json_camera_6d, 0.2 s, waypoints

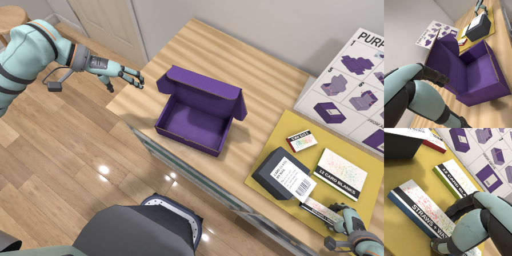R 424 272 561, -1 38 92, 54 -78 33, 35, tips 13 15 104, 18 63 106, 4 63 105. L -191 -118 529, 20 36 91, -98 13 16, 81, tips 13 8 104, 18 -85 106, 4 -87 105. Base. Camera 1440, 1 -38 -93
{"right": {"position": [0.424, 0.272, 0.561], "rotation": [-0.845, -0.499, 0.194, 0.535, -0.779, 0.327], "gripper": 0.035, "thumb": [0.013, 0.015, 0.104], "index": [0.018, 0.063, 0.106], "middle": [0.004, 0.063, 0.105]}, "left": {"position": [-0.191, -0.118, 0.529], "rotation": [0.059, 0.926, -0.374, -0.978, 0.128, 0.163], "gripper": 0.081, "thumb": [0.013, 0.008, 0.104], "index": [0.018, -0.085, 0.106], "middle": [0.004, -0.087, 0.105]}, "base": [0.000, 0.000, 0.000]}

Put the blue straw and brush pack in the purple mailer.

{"right": {"position": [0.424, 0.268, 0.553], "rotation": [-0.845, -0.499, 0.194, 0.535, -0.779, 0.327], "gripper": 0.020, "thumb": [0.014, 0.028, 0.102], "index": [0.018, 0.055, 0.104], "middle": [0.004, 0.058, 0.104]}, "left": {"position": [-0.191, -0.118, 0.529], "rotation": [0.059, 0.925, -0.374, -0.978, 0.129, 0.164], "gripper": 0.081, "thumb": [0.013, 0.008, 0.104], "index": [0.018, -0.087, 0.105], "middle": [0.003, -0.087, 0.105]}, "base": [0.000, 0.000, 0.000]}
